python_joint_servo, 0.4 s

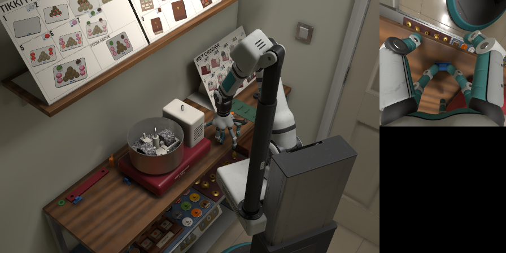R joints -5 26 125 -4 31 -77, 470 31 881, -3 -4 -100, 7 100 -4, 123, tips 0 -74 147, 70 -23 147, 10 14 148, -69 95 129, -16 -6 148. Torso joints 701. Base. Camera -821 722 2286, 68 -28 -68, -37 -93 0
arm.servo_j([-0.095, 0.457, 2.183, -0.070, 0.540, -1.345])
arm.gripper.move(0.123)
arm.move_thumb(0.000, -0.074, 0.147)
arm.move_index(0.070, -0.023, 0.147)
arm.move_middle(0.010, 0.014, 0.148)
arm.move_ring(-0.069, 0.095, 0.129)
arm.move_little(-0.016, -0.006, 0.148)
torso.move(0.701)
base.move(0.000, 0.000, 0.000)

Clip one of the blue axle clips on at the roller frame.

arm.gripper.move(0.107)
arm.move_thumb(0.000, -0.073, 0.147)
arm.move_middle(0.002, 0.004, 0.144)
arm.move_little(-0.004, 0.000, 0.144)
